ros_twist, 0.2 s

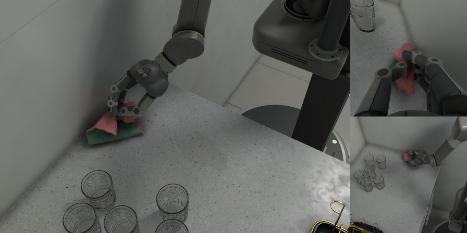R 362 570 929, 40 71 -58, 91 -28 29, 0, tips 0 -3 174, 30 -7 172, 0 21 181, -30 10 174. Camera -182 1032 1767, 37 -49 -79, -83 -55 -5

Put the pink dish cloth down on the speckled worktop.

twist: {linear: {x: 0.027, y: -0.010, z: -0.101}, angular: {x: -0.01, y: -0.05, z: 0.00}}
gripper: {position: 0.000}
thumb: {thumb_x: 0.000, thumb_y: 0.000, thumb_z: 0.000}
index: {index_x: 0.000, index_y: 0.000, index_z: 0.000}
middle: {middle_x: 0.000, middle_y: 0.000, middle_z: 0.000}
ring: {ring_x: 0.000, ring_y: 0.000, ring_z: 0.000}
